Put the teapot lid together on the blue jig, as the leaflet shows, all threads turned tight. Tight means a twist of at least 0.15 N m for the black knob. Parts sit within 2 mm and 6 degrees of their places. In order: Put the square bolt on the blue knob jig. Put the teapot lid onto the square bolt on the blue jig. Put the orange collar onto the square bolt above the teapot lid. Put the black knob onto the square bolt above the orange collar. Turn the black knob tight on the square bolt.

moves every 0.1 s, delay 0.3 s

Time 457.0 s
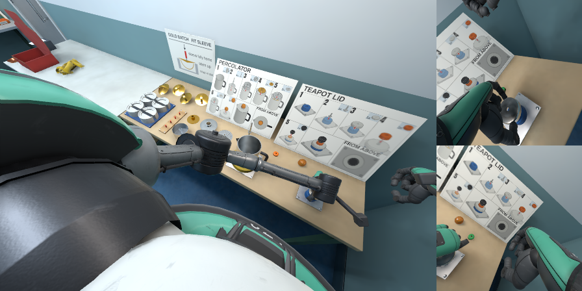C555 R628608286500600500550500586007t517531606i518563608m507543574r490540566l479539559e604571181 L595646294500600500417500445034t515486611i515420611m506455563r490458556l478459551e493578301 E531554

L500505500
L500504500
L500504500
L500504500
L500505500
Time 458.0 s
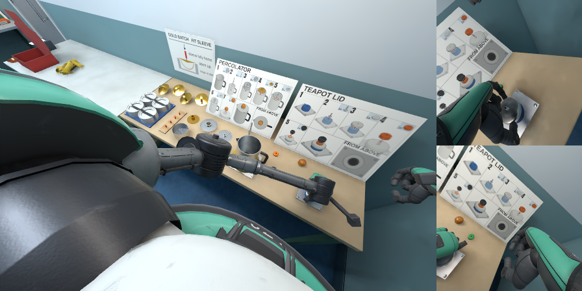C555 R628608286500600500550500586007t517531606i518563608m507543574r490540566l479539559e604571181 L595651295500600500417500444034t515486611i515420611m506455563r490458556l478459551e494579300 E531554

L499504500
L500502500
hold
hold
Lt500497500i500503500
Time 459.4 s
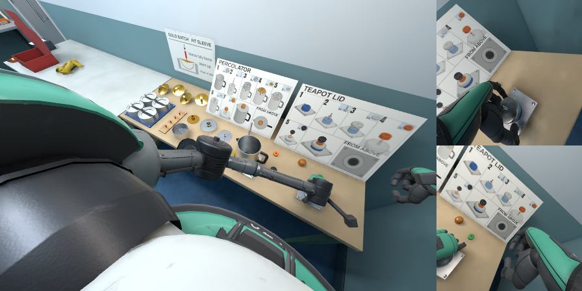C555 R628608286500600500550500586007t517531606i518563608m507543574r490540566l479539559e604571181 L595654295500600500417500445038t514489615i515417615m506455563r490458556l478459551e494580298 E531554

L500497500m500500505
L500493500m500501504l501501504
L499487503500497500500
L496481508500490500500r500500501
L491480516500486501500t500495493i500505493m500500502r500500502l500500501
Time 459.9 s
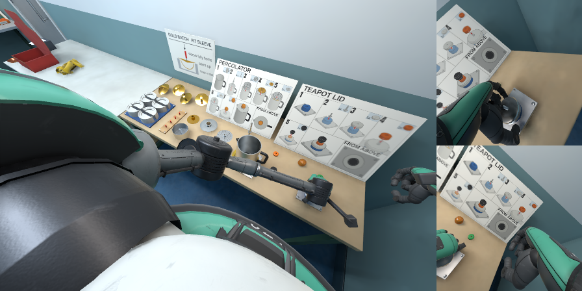C555 R628608286500600500550500586007t517531606i518563608m507543574r490540566l479539559e604571181 L595653295500600500417500445041t515491617i515415617m506456570r490460563l478461557e494580298 E531554

L485484529500484501500t501490490i501510490l500500501e492495514
L482488539500484500500t501489491i501510492e489492520
L480492543500484500500t500499500i500501500m500500499r500500499e488494518
L480495542500484500500t500499499i500502499m499500500r500499500e488494516
L480496543500484500500i500502499m499500500e490494514
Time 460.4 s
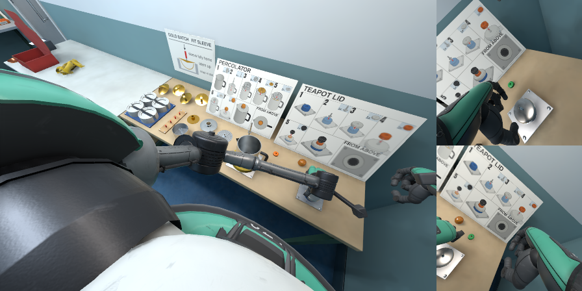C555 R628608286500600500550499586007t517531606i518563608m507543574r490540566l479539559e604571181 L591645302500600500429500430032t515485611i515422611m506456574r490460566l478461559e491578303 E531554

L479498543500484501500t501496497i501506497m500500499r500500499l501500499e490495511
L479500542500484501500t500499499i500501500m501500500r500501500l501500500e491497508
L480503542500484500500i500501500e493498506
L480506543500483500500t501499500i500499500m500500501r500500501l500500501e495499505
L483509537500483500500t501499500e500499501
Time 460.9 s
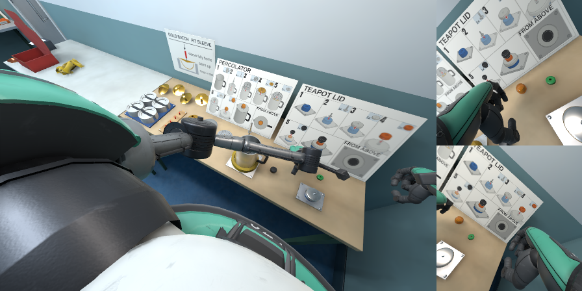C555 R628608286500600500550499586007t517531606i518563608m507543574r490540566l479539559e604571181 L580642325500600500453500412023t516480607i517428608m506456574r490459566l479461559e484575311 E531554

L487512525500484500500i500499500
L493512513501487500500
L497510504501491501500
L500505500500495501500
L501501500500498500500
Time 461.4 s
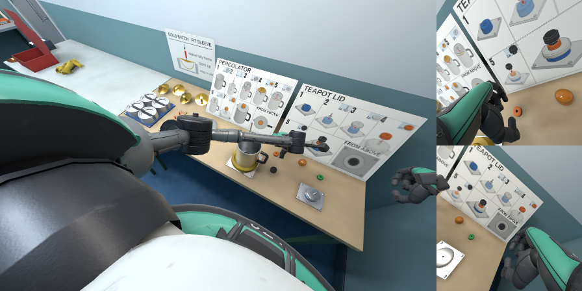C555 R628608286500600500550500586007t517531606i518563608m507543574r490540566l479539559e604571181 L570646345500600499482499402022t517479606i517428607m506456574r490460566l479461560e483575313 E531554

hold
hold
L499500500
hold
hold
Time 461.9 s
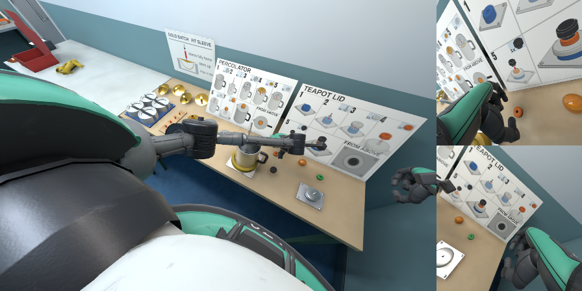C555 R628608286500600500550499586007t517531606i518563608m507543574r490540566l479539559e604571181 L570649347500600500491500400022t517479606i517428607m506456574r490460566l479461560e486575310 E531554

hold
L500511500
L500522501
L500523500
L500518500e509499493
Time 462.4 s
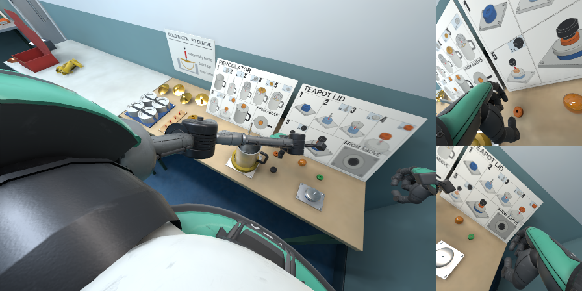C555 R628608286500600500550499586007t517531606i518563608m507543574r490540566l479539559e604571181 L570649347500600500491500400022t517479606i517428607m506456574r490460566l479461560e486575310 E531554

L501512500e508497497
L500506501e505497499
Le502499500
hold
hold
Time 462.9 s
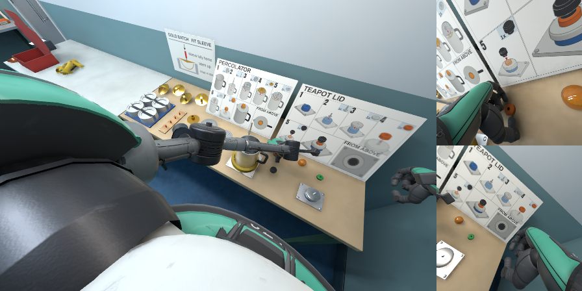C555 R628608286500600500550499586007t517531606i518563608m507543574r490540566l479539559e604571181 L570659347500600500491500400022t517479606i517428607m506456574r490460566l479461560e491576306 E531554

Lt500497500i500502500
Lt500495500i500505500
hold
Li500504500
Lt500498500i500504500
Li500504500
Lt501498500i501504501
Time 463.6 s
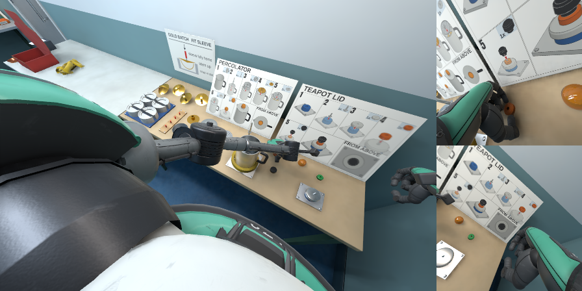C555 R628608286500600500550500586007t517531606i518563608m507543574r490540566l479539559e604571181 L570660347500600500491500400016t517475606i517432607m506456574r490460566l479461560e491575306 E531554

Lt501497500i501504500
Lt500500499i500501500
Lt500498499i500502499m500500498r500500498l500500498
Lt500497498i500503498m500500497r500500497l501500497
Lt500496499i500504499m500500497r500500497
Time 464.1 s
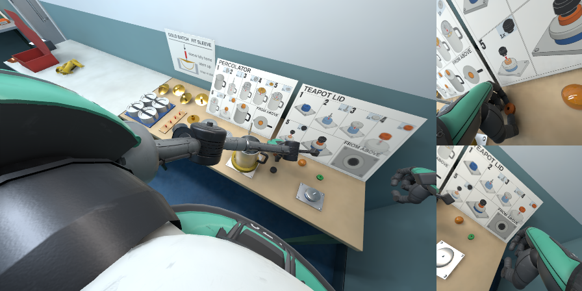C555 R628608286500600500550499586007t517531606i518563608m507543574r490540566l479539559e604571181 L570660347500600500491500400011t518472607i518436608m506456574r490460566l479461560e491575306 E531554

Lm500500497r500500497l501499497
Lm500500497r500500497
Lt500497499i501505498m500500497r500500497l500500498
Lm500500497r500500497l500500498
hold
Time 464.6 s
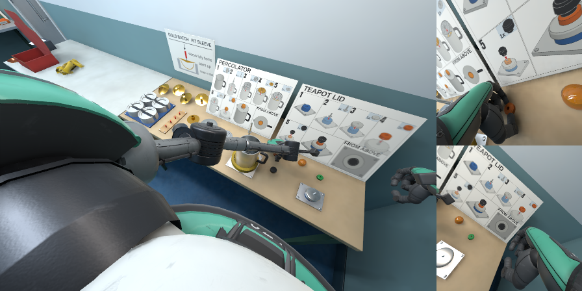C555 R628608286500600500550499586007t517531606i518563608m507543574r490540566l479539559e604571181 L570660347500600500491500400010t518471606i518436608m506456571r490460563l479461557e491575306 E531554

Lm500500497r500499498l500499498
hold
hold
L500497500m500499499r500499499l500499499
L500492499500501500500
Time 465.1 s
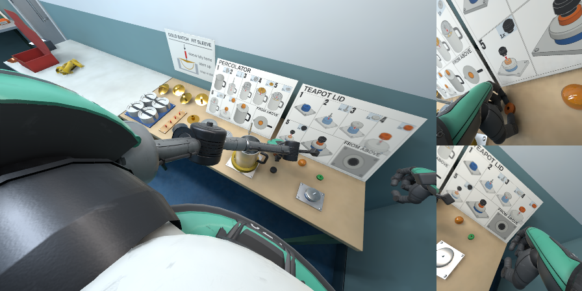C555 R628608286500600500550499586007t517531606i518563608m507543574r490540566l479539559e604571181 L570660347500600500491500400010t518471606i518436608m506456566r490460559l479460553e491575306 E531554

L502485497500506500500
L505479491500513500500
L510476479500516500500
L515476466500516500500
L519479459500516500500e500496504
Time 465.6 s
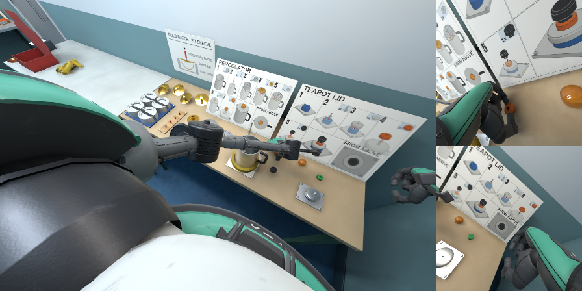C555 R628608286500600500550500586007t517531606i518563608m507543574r490540566l479539559e604571181 L570656346500600500488500401011t518471606i518436608m506455564r490459558l478459552e489575309 E531554

L520483457500516500500e505496501
L521486457500517500500e508497498
L521488456499517500500
L521489456499516500500
L521492456500516500500
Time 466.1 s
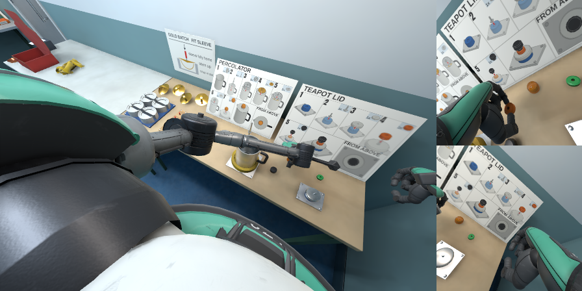C555 R628608286500600500550500586007t517531606i518563608m507543574r490540566l479539559e604571181 L578645329500600501459501409011t518471606i518436608m506455564r490459558l478459552e485573313 E531554

L522496455500516500500
L520501457500516500500e517499487
L515508468500516500500e511499492
L509513482500515500500e503501495
L503511493499512500500e500502499
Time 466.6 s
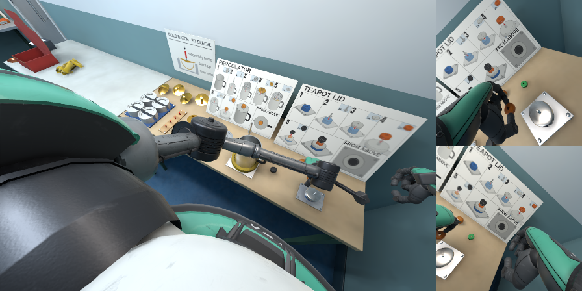C555 R628608286500600500550500586007t517531606i518563608m507543574r490540566l479539559e604571181 L591640302500600500430500428011t518471606i518436608m506455564r490459558l478459552e494573306 E531554

L501507499499507499500e498500501
hold
L499501500500501500500
hold
hold
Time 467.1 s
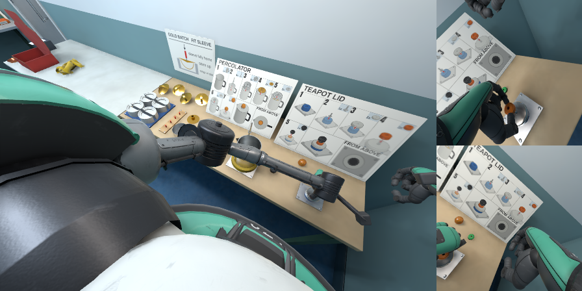C555 R628608286500600500550499586007t517531606i518563608m507543574r490540566l479539559e604571181 L595645295500600500417500444011t518471606i518436608m506455564r490459558l478459552e495573305 E531554

hold
hold
L499502500e497505498
L498504500e496508496
L498505501e497507495
L500504501e498505495
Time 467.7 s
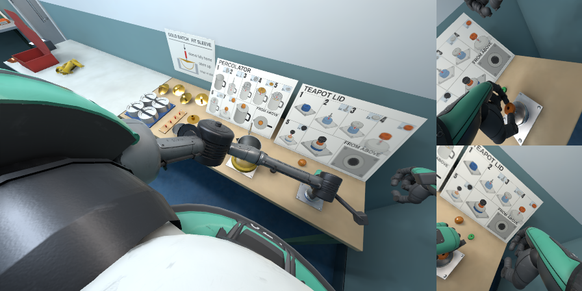C555 R628608286500600500550500586007t517531606i518563608m507543574r490540566l479539559e604571181 L595645295500600500417500445011t518471606i518436608m506455564r490459558l478459552e495573305 E531554

L500505500e500503496
L500505499
L500505499
L500505500
L500505501t499498499r499499500
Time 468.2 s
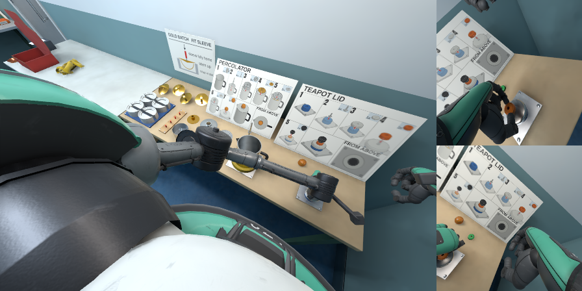C555 R628608286500600500550499586007t517531606i518563608m507543574r490540566l479539559e604571181 L594648295500600500417500445011t518471606i518436608m506455564r490459558l478459552e494576303 E531554

L500505500
L500505500
L500503500
L499501500
L499501500
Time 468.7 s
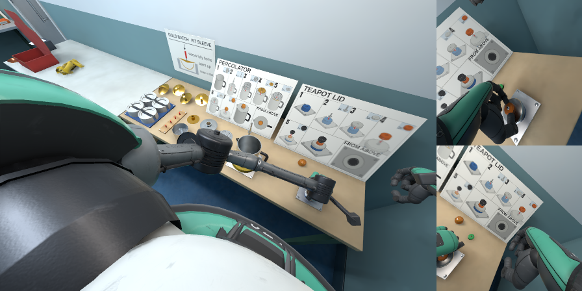C555 R628608286500600500550500586007t517531606i518563608m507543574r490540566l479539559e604571181 L594651295500600500417500445011t517471606i518436608m506455564r490458558l478458552e494577301 E531554

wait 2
Rt500499502i500501502
Rt501493509i499510511m499501511
Rt501478517i501525517m498515535
Rt499466515i504536513m499544547
Rt499470508i504528504m501558536
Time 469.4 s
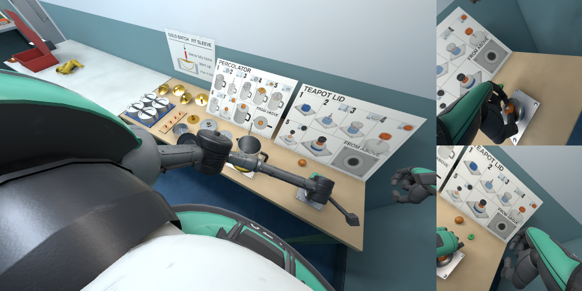C555 R628608286500600500550499586007t517531607i518563609m507543574r490540566l479539559e604571181 L594651295500600500417500445011t517471606i518436608m506455564r490458558l478458552e494577301 E531554

Rt498478500i505513499
Rt498489498i503506498m501524501
hold
hold
hold
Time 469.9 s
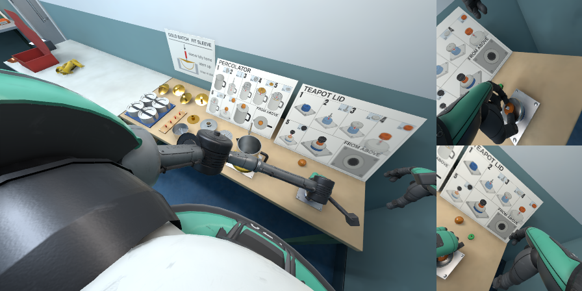C555 R628608286500600500550500586092t517493624i521602625m506598626r490540566l479539559e604571181 L594651295500600500417500445011t517471606i518436608m506455564r490458558l478458552e494577301 E531554

Rt499508501i500493501m500496500 Li501504498
Rt500514501i500487501m500491500 Lt500499500i500501500
Rt500516501i501484501m500487500 Lt500501500i500499500
Rt500514500i501486500m500487500 Lt500502500i500499500
Rt500514500i500487500m500487500 Lt500503500i500498500
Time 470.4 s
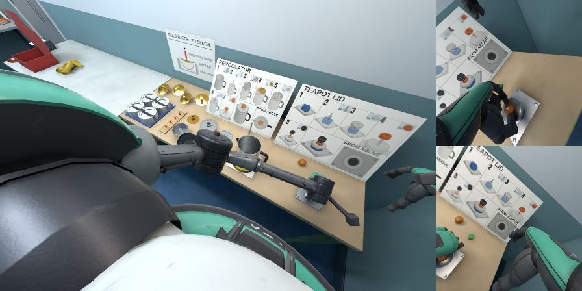C555 R628608286500600500550499586095t515493624i523601625m506604625r490540566l479539559e604571181 L594651295500600500417500445011t517471606i518436608m506455564r490458558l478458552e494577301 E531554

Rt500514500i500487500m500488500 Lt500503500i500497500
Rt500506500i500494500m500488500 Lt499506500i499493500m500500502r500500501l500501501
Rt500503500i500495500m500490500 Lt499506500i498492500m500501505r500500503l501502503
Rt500502500i500497500m500495500 Lt499505501i498493501m500501507r500500504l500501502
Rt500503500m500497500 Lt500503501m500500506r500500504l501502503
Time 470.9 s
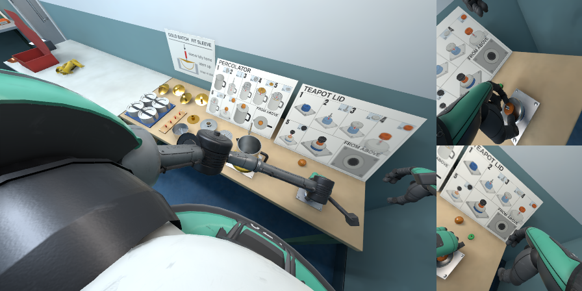C555 R628608286500600500550499586050t515515624i524578625m506583625r490540566l479539559e604571181 L594652295500600500417500445015t517474606i518434607m506455564r490458558l478459552e494577301 E531554

Rt500501500i500499500m500499500 Lt500501500i499499501m500500505r500502506l501501505
Rt500504500i500498500m500497500r500501498l500500498 Lt500498500i500502500r500502504
Rt500501500i499500500m501500500r500501500l500500501 Lt500495499i500504499m500500498r500501499l500499500
Rt500505500i500498500m500498500r500500499l500500499 Lm500500497l501500497
Rt500499500i500501500m500501500r500500501l500500501 L500499500i500503499m500500497l501500497
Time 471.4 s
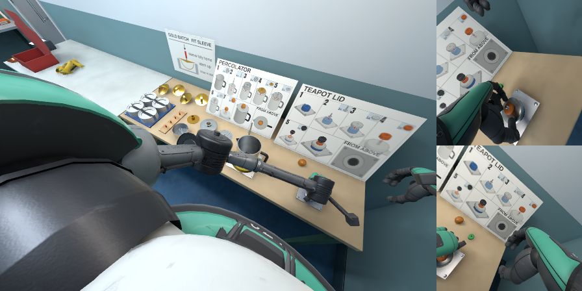C555 R628608286500600500550499586041t515519624i524574625m506574625r490540566l479539559e604571181 L594651295500600500417500445023t516480606i517427607m506456574r490460565l479461558e494577301 E531554

L500494500t500498500i500502500m500500497r500500497l501499498
L500487500t500503501i499498501m500500504r500500502l500500502
L497478501500498500500r500500502
L492471504500496500500m500500504r500501503
L481467509500496500500r500500502l500500502e483493523
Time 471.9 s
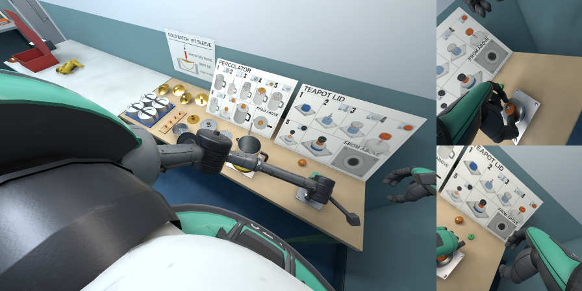C555 R628608286500600500550500586040t515519624i524574625m506574625r490541566l479539559e604571181 L594650295500600500417500445016t516474606i517431606m506456569r490460562l479460555e494577302 E531554

L470465514500496500500e473492529
L462468519500496500500e466493528
R498500501 L458473521500496501500l500500501e462494525
R490502505500497500500 L456477521500495501500e461493523
R481505511500493500500 L455480521500495501500e459492520
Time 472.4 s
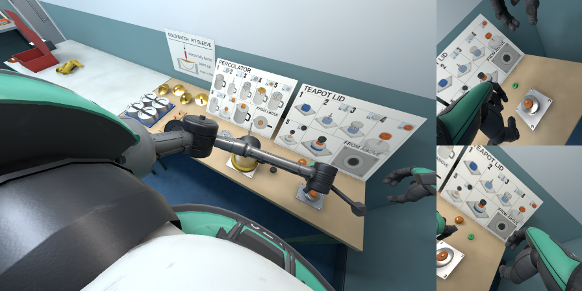C555 R628608286500600500550500586041t515519624i524575625m506575625r490541566l479539560e604571181 L582632301501600500421501438021t516478607i517429607m506456574r490460566l479461559e481574314 E531554

R470506517500492500500 L455481522500496501500e457490517
R461507522500492500500 L454481523499496501500e455488514
R457508524500491500500 L453483523499496501500e454487511
R456509525500491500500 L453484523500496501500e454486508
R457510524500492500500 L454485522500496501500e453484505
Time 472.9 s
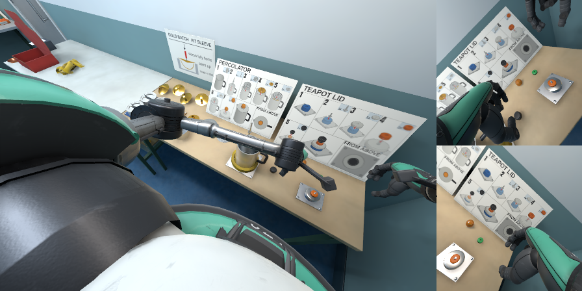C555 R618610291500600500542500591041t515519624i524575625m506575625r490541566l479539560e603573184 L560621312501600501426501433021t516478607i517429607m506456574r490460566l478461560e463570323 E531554

R458511523500492500500 L454485522500496500500e452481502
R459512523500491500500 L453485523500495500500e451478498
R459514523500491500500 L453486523500495501500
R459515523501492500500 L453487523500496501500
R459517523501492500500 L453489523499496501500
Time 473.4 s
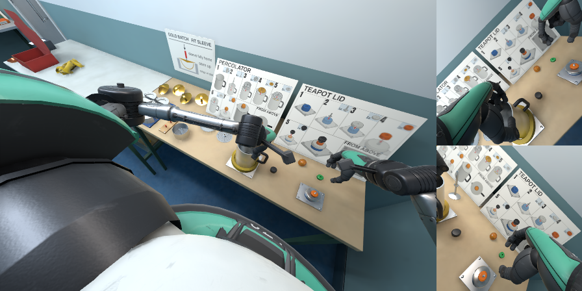C555 R595616304500600500527500596041t515519624i524575625m506575625r490541566l479539560e599583197 L535613324501600501432501427021t516478607i517429607m506456574r490460566l478461560e437562327 E531554

R460519522500492500500 L452489523499496500500
R462522521500491500500 L453489523500496500500
R465527519501491500500 L453490523500495500500
R470531517501492500500 L453492523500495501500
R481529511501492500500 L452494523500496501500
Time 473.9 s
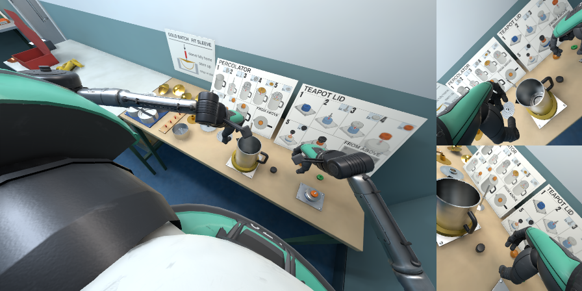C555 R573626317500600499511501599041t515519624i524575625m506575625r490541566l479539560e590590210 L509606336500600500438500421021t516478607i517429607m506456574r490460566l478461560e411548320 E531554

R491524505501492501500 L453497522500496500500
R498516501500494501500 L460500519500496500500
R500509499500497500500 L469503515500496500500
L480506511500496500500
R501501500 L489507506500497500500
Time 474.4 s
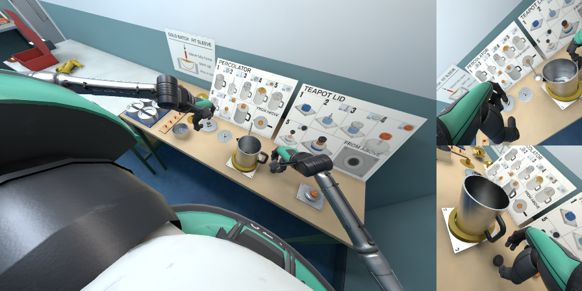C555 R561640323500600500496500600041t515519624i524575625m506575625r490541566l479539560e584593217 L484603349500600500445500416021t516478607i517429607m506456574r490460566l478461560e393531304 E531554

hold
hold
L500500500
hold
hold
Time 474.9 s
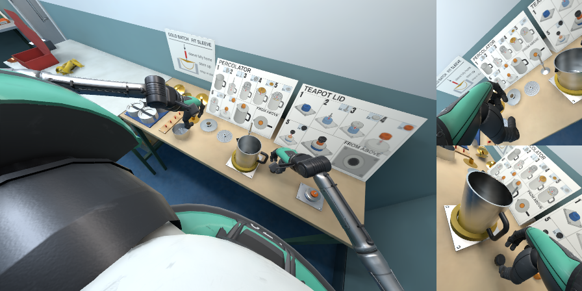C555 R561642323500600500494500600041t515519624i524575625m506575625r490541566l479539560e584593217 L476605353500600500449500414021t516478607i517429607m506456574r490460566l478461560e390526299 E531554

R503512500
R505522500
R503523500
R501518500
R500513500
R500507500
R500503500
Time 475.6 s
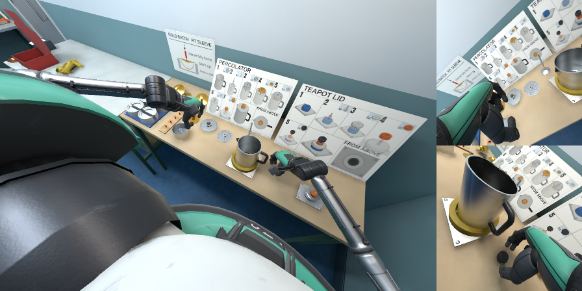C555 R563650323500600500494500600041t515519624i524575625m506575625r490541566l479539560e582594217 L476605352500600500449500414021t516478607i517429607m506456574r490460566l478461560e390526299 E531554

hold
hold
Rt500503500i500498500m500498500
Rt500505500i500496500m500496500
Ri500496500m500496500
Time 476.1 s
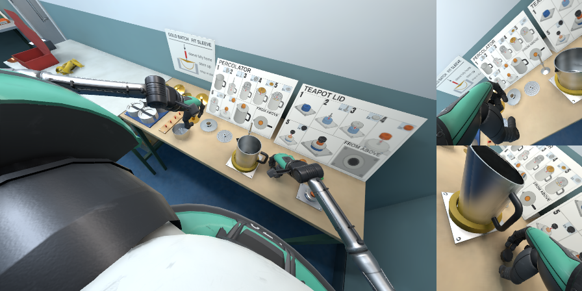C555 R563653323500600500494500600041t515519624i524575625m506575625r490541566l479539560e582594217 L476605352500600500449500414021t516478607i517429607m506456574r490460566l478461560e390526299 E531554

Rt500504500i500496500m500496500
Rt500504500i500496500m500496500
Ri500496500m500496500
Rt500504500i500496500m500496500
Rt500501500i500498500m500496500
Rt500499500i500501500m500498500
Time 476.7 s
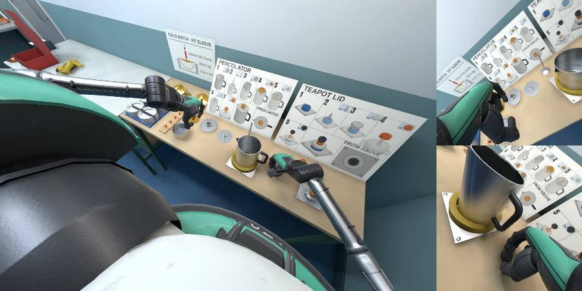C555 R563653323500600500494500600027t515526624i524568625m506568625r490541566l479539560e582594217 L476605352500600500449500414021t516478607i517429607m506456574r490460566l478461560e390526299 E531554

Rt500504499i500498500
Rt500510498i499496499m500498499r500500497l500500498
Rt500508498i500497499m500499499l501500497
Rm500497499r500500497
Rt501507498i500496499r500500497l501501497
hold
